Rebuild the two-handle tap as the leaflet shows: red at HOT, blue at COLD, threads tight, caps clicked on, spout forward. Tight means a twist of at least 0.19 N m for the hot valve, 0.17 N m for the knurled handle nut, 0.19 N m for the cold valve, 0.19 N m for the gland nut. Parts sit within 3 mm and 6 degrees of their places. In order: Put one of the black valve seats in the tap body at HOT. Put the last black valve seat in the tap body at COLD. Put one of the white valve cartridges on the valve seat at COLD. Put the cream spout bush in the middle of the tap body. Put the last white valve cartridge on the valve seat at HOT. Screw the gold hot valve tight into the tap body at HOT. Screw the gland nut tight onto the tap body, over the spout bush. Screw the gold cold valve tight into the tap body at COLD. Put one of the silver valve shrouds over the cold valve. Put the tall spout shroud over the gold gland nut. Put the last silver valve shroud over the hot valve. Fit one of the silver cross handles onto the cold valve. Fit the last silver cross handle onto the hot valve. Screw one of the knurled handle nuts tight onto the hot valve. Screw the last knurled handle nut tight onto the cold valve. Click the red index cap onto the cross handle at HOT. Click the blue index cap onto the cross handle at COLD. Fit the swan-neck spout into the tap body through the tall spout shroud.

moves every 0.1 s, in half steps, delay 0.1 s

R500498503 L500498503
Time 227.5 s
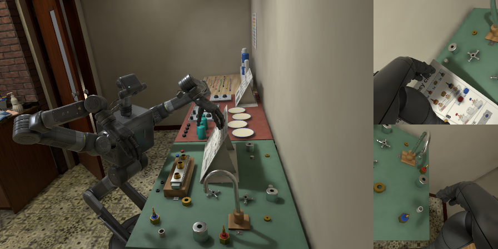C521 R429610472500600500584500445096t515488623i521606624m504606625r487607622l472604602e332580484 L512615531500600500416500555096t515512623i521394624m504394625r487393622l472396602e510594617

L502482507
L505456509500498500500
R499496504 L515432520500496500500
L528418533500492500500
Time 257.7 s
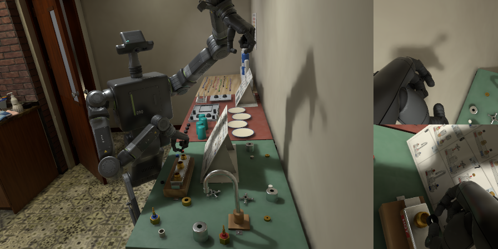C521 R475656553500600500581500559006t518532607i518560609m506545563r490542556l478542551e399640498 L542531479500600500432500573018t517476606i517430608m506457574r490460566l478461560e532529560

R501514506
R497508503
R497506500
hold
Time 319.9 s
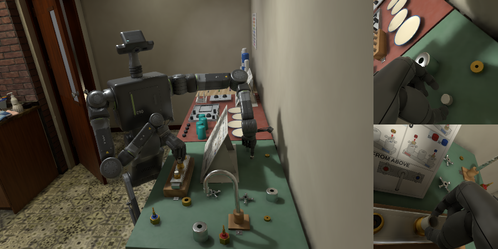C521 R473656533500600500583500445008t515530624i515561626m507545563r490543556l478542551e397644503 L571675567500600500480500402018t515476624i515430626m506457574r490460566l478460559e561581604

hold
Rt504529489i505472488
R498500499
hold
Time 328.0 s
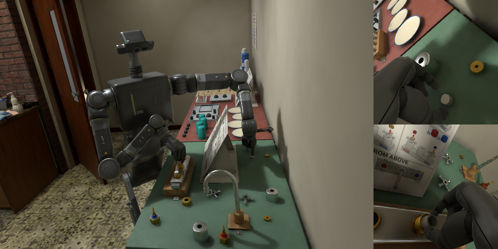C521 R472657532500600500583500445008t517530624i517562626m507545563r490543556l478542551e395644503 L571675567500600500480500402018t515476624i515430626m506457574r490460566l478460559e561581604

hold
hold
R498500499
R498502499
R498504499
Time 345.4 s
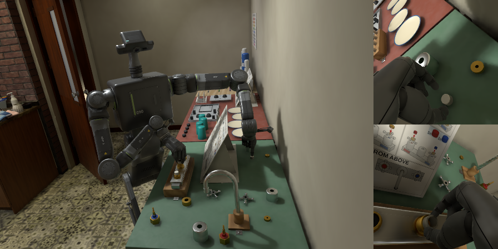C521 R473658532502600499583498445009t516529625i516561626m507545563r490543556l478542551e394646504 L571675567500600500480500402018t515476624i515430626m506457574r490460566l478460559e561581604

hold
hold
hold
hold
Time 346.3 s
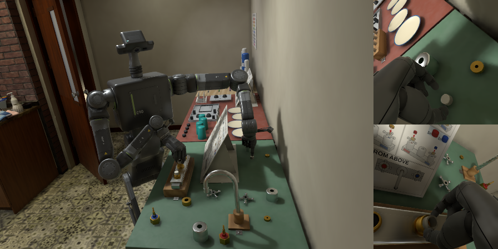C521 R473658532501600499583499445012t516527625i516563626m507545563r490543556l478542551e394646504 L571675567500600500480500402018t515476624i515430626m506457574r490460566l478460559e561581604

Rt501498500i500502500
Rt500493499i500509499m500498503r500498504l500499503
Rt499493499i499508499m500498505r500499503
Rt499497500m500498507r500498507l501498506
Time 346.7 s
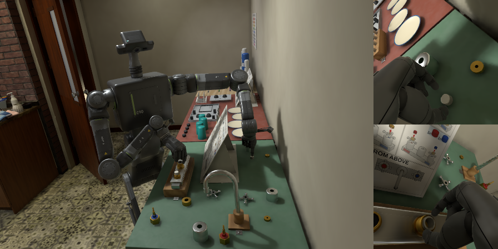C521 R473658532501600499583499445020t516521624i516570625m507543566r490542559l478541553e394646504 L571675567500600500480500402018t515476624i515430626m506457574r490460566l478460559e561581604

Rt499501500m500500506r500500504l501499503
Rm499501506r500500504l500500503
Ri500499500r500500502l500500502
Ri500499500r500500502
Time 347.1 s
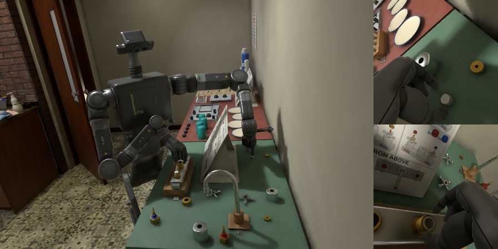C521 R473658532501600499583499445021t515522624i515572625m506543573r490541564l478540557e394646504 L571675567500600500480500402018t515476624i515430626m506457574r490460566l478460559e561581604

Rm500500501
Rr500500501l501500501
Rr500499501 L497506500
L496520505
Rr500499501l500499501 L496530505
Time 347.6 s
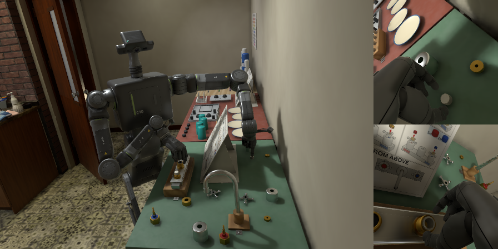C521 R473658532501600499583499444020t515522624i515572625m506543574r490541565l479540559e394646504 L571676568500600500480500402018t515476624i515430626m506457574r490460566l478460559e561581603

L497528503
L497520500
hold
hold
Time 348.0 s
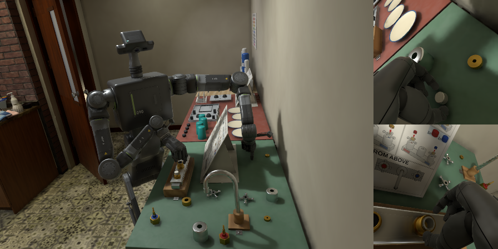C521 R473658532501600499583499444020t515522624i515572625m506543574r490540566l478539560e394646504 L570682568500600500480500402018t515476624i515430626m506457574r490460566l478460559e561584601

hold
Lt500495500i500506500
hold
Lt500495500i500506500
Lt500495500i501506500
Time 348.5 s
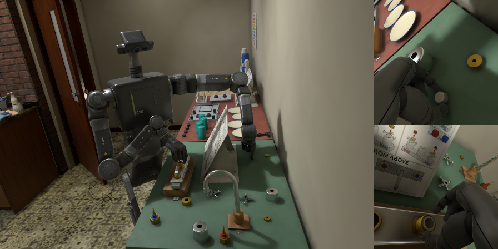C521 R473658532501600499583499445020t515522624i515572625m506543574r490540566l478539560e394646504 L570682568500600500480500402011t515472624i515435626m506457574r490460566l478460559e561584601

Li501506500
Lt500496500i501506500
Lt500497499i500504499
Lt501492498i501508497m500500498r500500498l501500499
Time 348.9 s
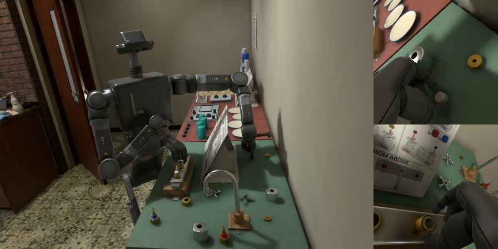C521 R473658532501600499583499445020t515522624i515572625m506543574r490540566l478539560e394646504 L570682568500600500480500402007t515470625i516439626m506457574r490460566l478460559e561584601

Lt501487496i502513495m500500497r500500497l501500497
Lm500500497
Lt501485496i502513496m500500497r500500497l501500498
Lt501486496m500500497r500500497l500500498
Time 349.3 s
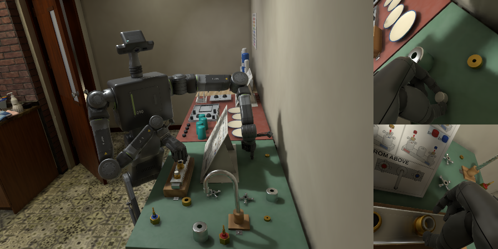C521 R473658532501600499583499445020t515522624i515572625m506543574r490540566l478539560e394646504 L570682568500600500480500402006t515469624i516440625m506456571r490460563l479460556e561584601

Lm500500497l500500498
Lm500500497r500500497l500500498
hold
R494490495 L498478499m500500497r500499497l500499498
R491476485 L497442497
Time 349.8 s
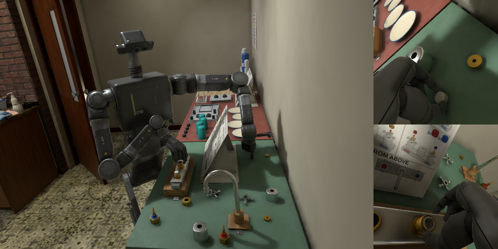C521 R473658532501600499583499445020t515522624i515572625m506543574r490540566l478539560e394645504 L570681568500600500480500402006t515469624i516439626m506456567r490460560l479460554e561583602

R481470464t500494500i500506500 L495408493m500500497r500499498l500499498
R465476435t500493500i500507500 L492394488
R453482415 L485388480m500499498r500499498l500499499
R446486408i500502500 L480388474
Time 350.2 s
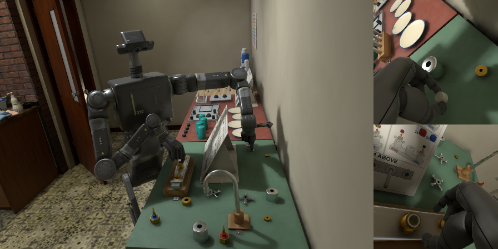C521 R468653522501600499583499444029t515517624i515577625m506543574r490540566l478539560e385642498 L569663567500600499480499402006t515469624i516439626m506456564r490459557l478459551e561577609

R443488408e409462457 L476392465e500468497
R441490411 L472398459t502487496r499498499e501466483
R437492413502500501500 L464402453
R432494416 L458406448e500458456
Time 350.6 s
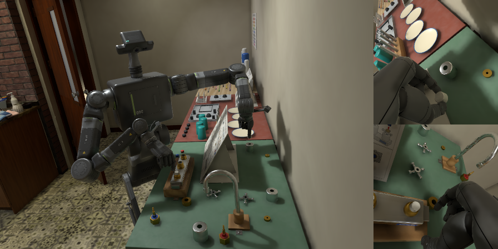C521 R457651506501600499583499445031t515515624i515578625m506543574r490540566l478539560e369636491 L565643560500600499480499402006t515469624i516439626m506455563r490458556l478458551e561573608

R429496419 L451412443e495440442
R426496422 L444418439e490432436
R422496424 L437426438e485438429
R419498429 L429434438e481444428
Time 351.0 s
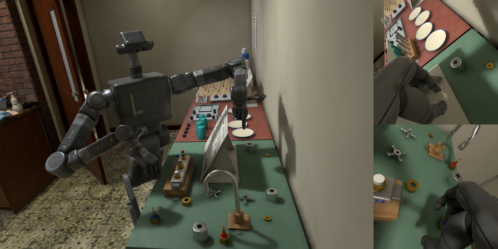C521 R442650489500600500583500445031t515515624i515578625m506543574r490540566l478539560e347624490 L555625549500600500480500402006t516469624i516439626m506455563r490457556l478458551e560561597

R415500434 L424442438e472438426
R412500437 L417448440e465438423
R409500441 L412454444e461444424
R408500448 L407462450e453442428
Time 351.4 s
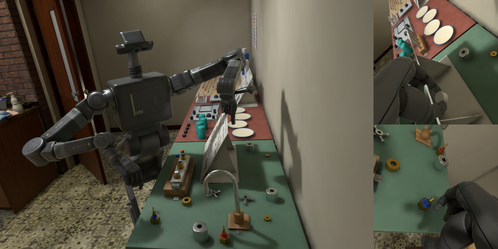C521 R425650474500600500583500445031t515515624i515578625m506543574r490540566l478539560e326607495 L539612536500600500480500402006t516469624i516439626m506455563r490457556l478458551e554549581

R406502454 L403470455e449450430
R403506460 L399476459e450466431
R410508465 L394482466e450476434
R428512475 L391488473e449480436
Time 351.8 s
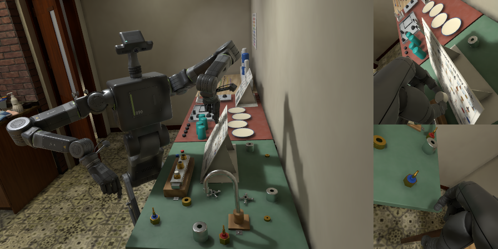C521 R405651464500600500583500445031t515515624i515578625m506543574r490540566l478539560e312584503 L519606526501600500480500402006t516469624i516439626m506455563r490457556l478458551e544538566

R454510486 L393496480e448484440
R479504494 L390500486
L393506493
L390510499
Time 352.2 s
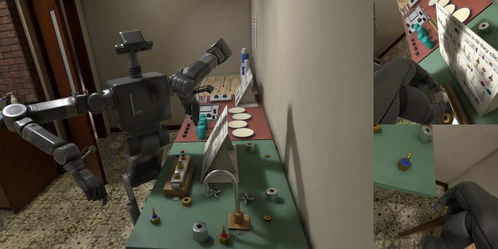C521 R393653460501600500583500445031t515515624i515578625m506543574r490540566l478539560e310573507 L492605521501600500480500402006t516469624i516439626m506455563r490457556l478458551e529534550

L389514503
L388516507499498502500
L392522513
L392528516
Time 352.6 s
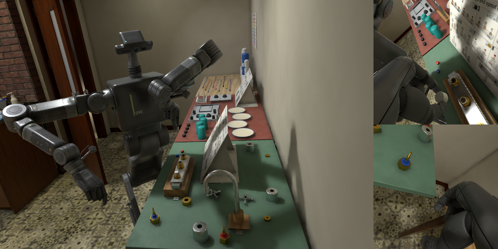C521 R393653460500600500583500445031t515515624i515578625m506543574r490540566l478539560e310573507 L472607521501600500481500402006t516469624i516439626m506455563r490457556l478458551e519534542

L397536519e440536447
L403544522e453566441
L422548519e466580447
L452548512e476574460
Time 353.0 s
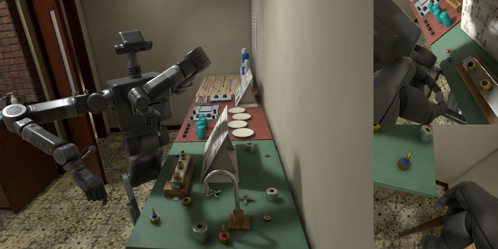C521 R393653461501600500583500445031t515515624i515578625m506543574r490540566l478539560e310573507 L449615526501600500481500402006t516469624i516439626m506455563r490457556l478458551e506542531

L477536507e489554476
L492516504
hold
hold
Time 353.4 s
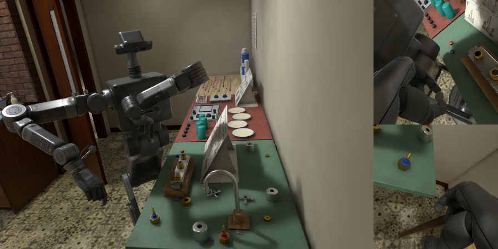C521 R393653460500600500583500445031t515515624i515578625m506543574r490540566l478539560e310573507 L442622527500600500481500402006t516469624i516439626m506455563r490457556l478458551e503552525

hold
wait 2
R505498504 L506500502
L507500503
R505498504
